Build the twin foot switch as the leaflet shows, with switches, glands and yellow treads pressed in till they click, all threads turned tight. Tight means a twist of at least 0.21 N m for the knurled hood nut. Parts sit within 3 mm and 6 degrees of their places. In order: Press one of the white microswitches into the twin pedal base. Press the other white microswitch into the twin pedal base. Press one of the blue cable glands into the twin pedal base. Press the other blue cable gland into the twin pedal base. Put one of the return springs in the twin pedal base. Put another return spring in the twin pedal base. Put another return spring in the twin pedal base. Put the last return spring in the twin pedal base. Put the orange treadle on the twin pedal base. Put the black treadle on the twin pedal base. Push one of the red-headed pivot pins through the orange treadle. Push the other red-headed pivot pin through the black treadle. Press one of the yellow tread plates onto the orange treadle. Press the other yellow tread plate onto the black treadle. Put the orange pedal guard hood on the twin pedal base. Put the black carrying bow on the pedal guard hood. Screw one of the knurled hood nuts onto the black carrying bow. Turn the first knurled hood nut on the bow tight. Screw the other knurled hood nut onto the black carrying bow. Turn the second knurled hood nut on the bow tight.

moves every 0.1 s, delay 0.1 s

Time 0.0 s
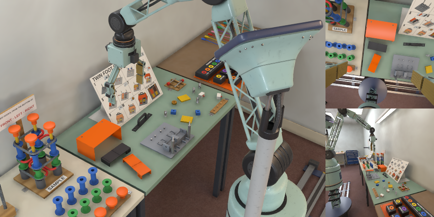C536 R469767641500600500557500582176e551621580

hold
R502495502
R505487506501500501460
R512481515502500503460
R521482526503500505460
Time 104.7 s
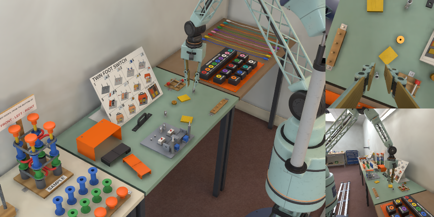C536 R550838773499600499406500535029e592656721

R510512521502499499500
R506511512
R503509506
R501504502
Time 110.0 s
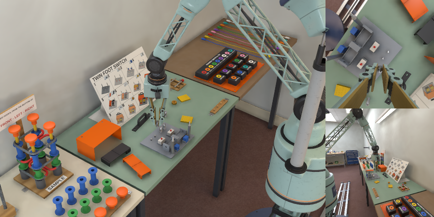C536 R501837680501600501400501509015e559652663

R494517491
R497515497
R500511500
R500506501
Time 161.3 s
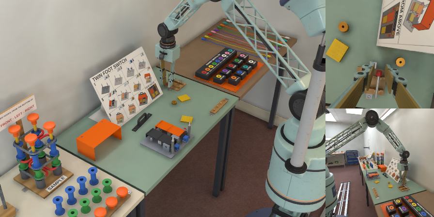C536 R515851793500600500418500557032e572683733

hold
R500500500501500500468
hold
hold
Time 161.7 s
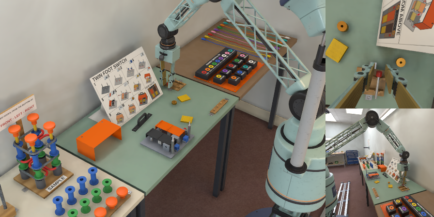C536 R515851793500600501418500557032e572683732

hold
hold
hold
hold
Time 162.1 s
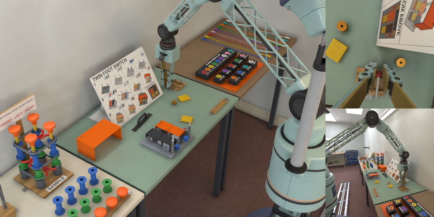C536 R515851793500600501418500557016e572683732

hold
R499490497
R499480491
R498472478
R496473465
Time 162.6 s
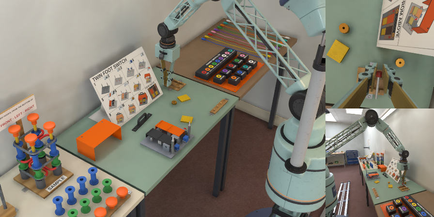C536 R515847792500600501418499557016e573680730

R495476454
R494479449
R494483447
R494486445
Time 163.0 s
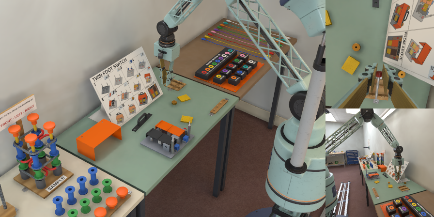C536 R513837774499600502418498557016e573667717

R494489445
R494491444
R494492444
R494493443
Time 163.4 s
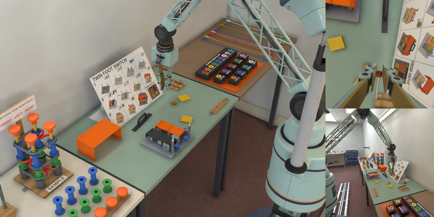C536 R510832751500600503418498557016e572658703

R494494444
R494496444
R494497444
R493498443
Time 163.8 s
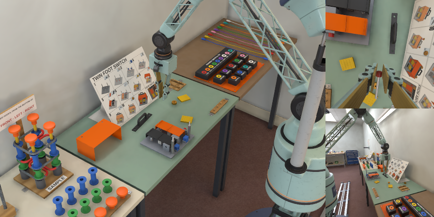C536 R508829727500600502418498557016e571651688

R493499443
R494499443
R494500444498501500500
R494502444
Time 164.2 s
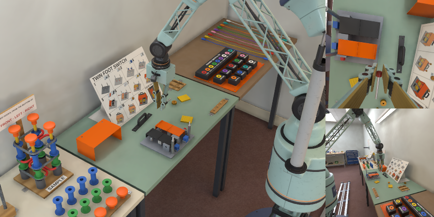C536 R505828703500600502418499557016e568647674

R494503444
R493503443
R493504443
R493505444
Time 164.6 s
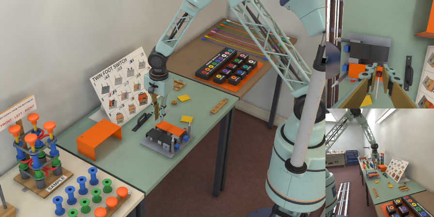C536 R503829679500600502419499558016e565646660

R494507444
R494509444
R494512445
R494514446
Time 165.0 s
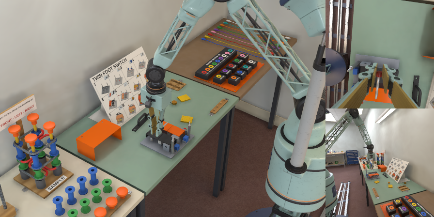C536 R500833652500600502419499558016e560647642

R494518452
R495521460
R496524473
R498524485
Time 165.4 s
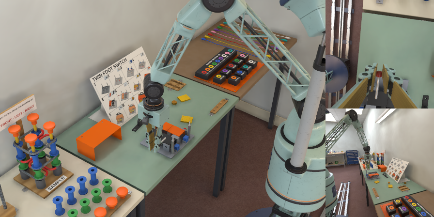C536 R498840633500600502419499558016e554653631

R499520494
R500514499
R500507500
hold
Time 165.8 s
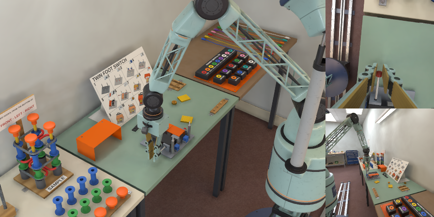C536 R498848631500600501419500558016e550657631

hold
hold
R500500501500501500500
R501500502
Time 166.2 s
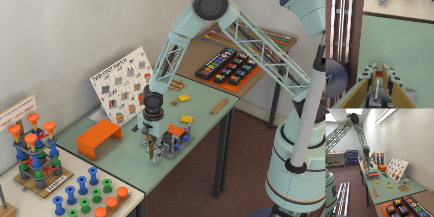C536 R498848630500600501419500558016e550657631

R502500504500501500500
R504500505
R505500507
R505500507
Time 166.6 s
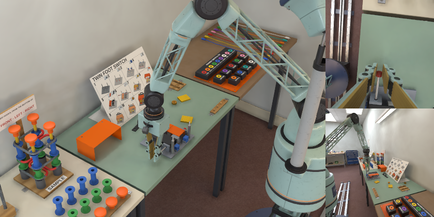C536 R499848632500600500419500559016e550657632

R504500506
R503500504
hold
hold
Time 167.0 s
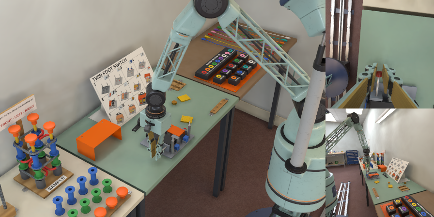C536 R501848634500600500420500559016e550656634

hold
R503500504
R506500508
R508499512
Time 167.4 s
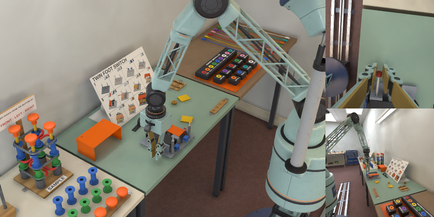C536 R501848635500600501419500559016e551656635

R509499514
R511500515
R511501515501500499500
R510500513
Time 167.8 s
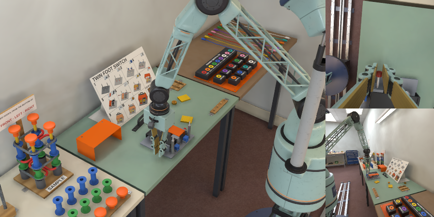C536 R506848641500600500419500559016e552655639

R508500511
R507500509
R505500507
R503500505
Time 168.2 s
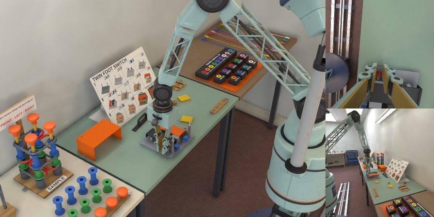C536 R509848646500600501419500559016e553654642

R502500503
R501500502
hold
hold
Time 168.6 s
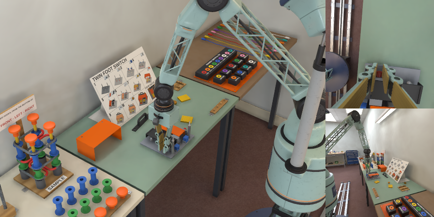C536 R510848647500600501419500559016e553654643

R500500500500500500512
hold
hold
hold
hold
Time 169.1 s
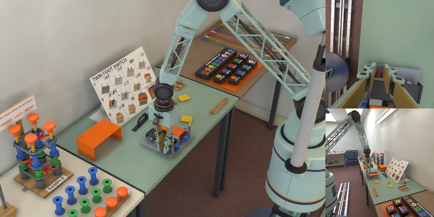C536 R510848647500600501419500559028e553654643

hold
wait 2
R500489500
R500478500
R500466500
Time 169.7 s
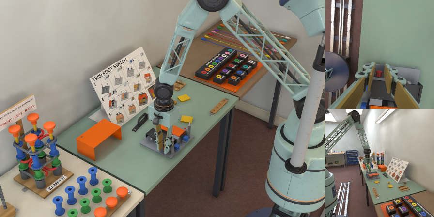C536 R510845647500600501419500559028e557651642

R500463501
R501463504
R503467509500501500536
R505473523500503499500
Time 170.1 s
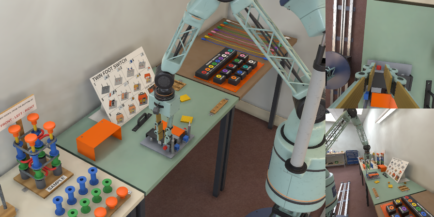C536 R510830648499600501420499559028e569641642

R509476536500504499500
R511481547499505499500
R513486551500505500500
R513491553501506500500
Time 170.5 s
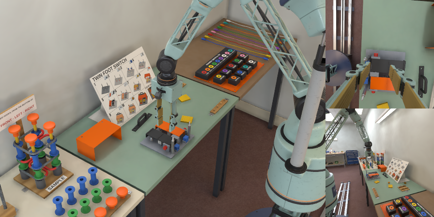C536 R514820664500600500423500564064e577636653

R514494553501506499500
R514497554501506499500
R514499555502506499500
R514501554502505499500
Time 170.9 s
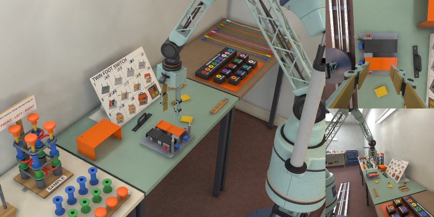C536 R520818687499600499429501571064e582635666

R513503554502505499500
R513505554502506499500
R513506554502506500500
R512508554502506500500
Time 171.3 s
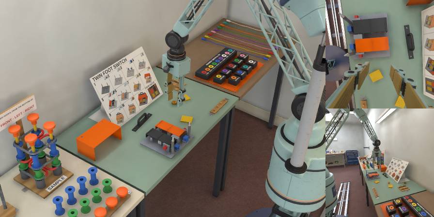C536 R525819710500600498435501576064e585638680

R513510553502506499500
R513513553502506499500
R513515553503505499500
R513517552503505500500
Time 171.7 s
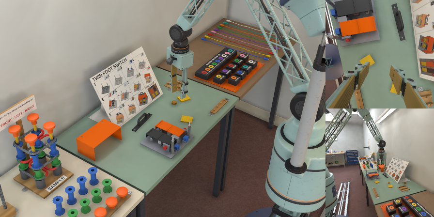C536 R531823733500600498442502581064e586643695

R512520550502505500500
R512525549502505500500
R511529546502505500500
R509532538502505500500
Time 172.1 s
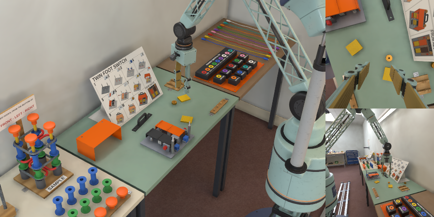C536 R535830751500600498447502585064e586650706

R507533530
R504532519503502500500
R502527512
R501520505
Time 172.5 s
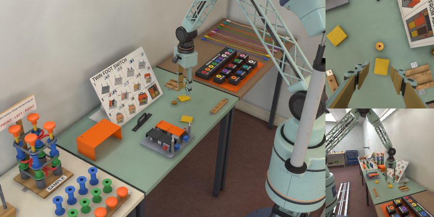C536 R539845765500600498452501588064e583662720

R500514502
R500507500
hold
hold
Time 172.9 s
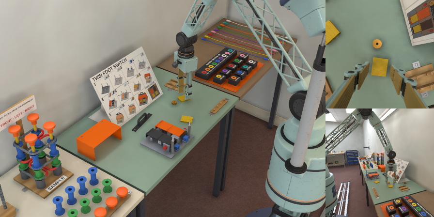C536 R539850766500600500452500588064e581664722

R500507500
R500513500
R500514500
R500509500
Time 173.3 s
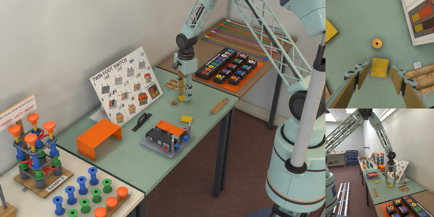C536 R539853766500600500452500588064e580667723

R500504500
hold
hold
R500500500500500500460
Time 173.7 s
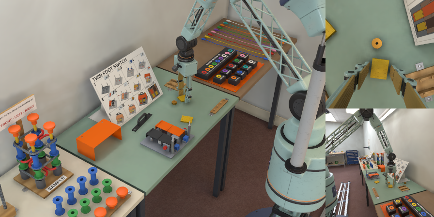C536 R539855766500600500452500588064e579667724

R500500500500500500460
R500500500500500500460
hold
hold
R500500500500500500460
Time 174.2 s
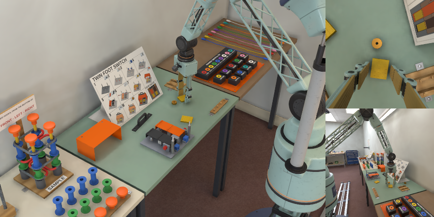C536 R539855766500600500452500588061e579667724

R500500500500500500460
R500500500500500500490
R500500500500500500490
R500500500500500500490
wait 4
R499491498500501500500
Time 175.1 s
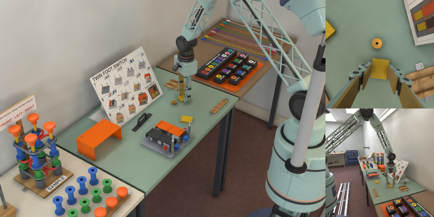C536 R539855766500600500452500588048e579667724

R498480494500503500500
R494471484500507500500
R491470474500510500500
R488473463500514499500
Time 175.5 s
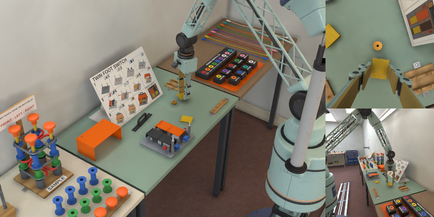C536 R537846761499600501459499591049e581659715

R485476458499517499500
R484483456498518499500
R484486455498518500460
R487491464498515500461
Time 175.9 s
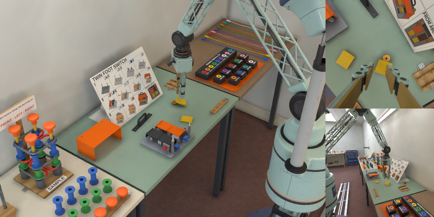C536 R531836744500600502482498598039e579651701

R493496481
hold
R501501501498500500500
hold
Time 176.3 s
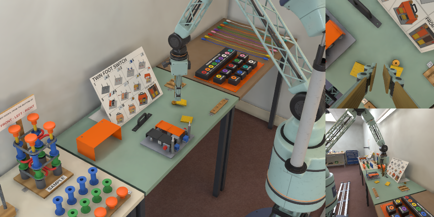C536 R528835736500600501492499600007e579650698

hold
R503498506500501503514
R505497512500502506540
R509499518500503509540
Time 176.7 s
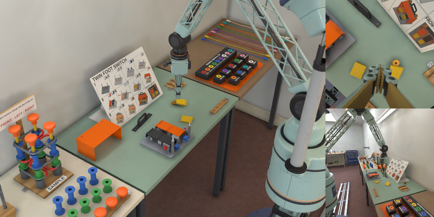C536 R529834738498600501494499600000e581649700

R509503521500504511540
R510505521500504511540
R508506518500504509540
R507508514500503507500
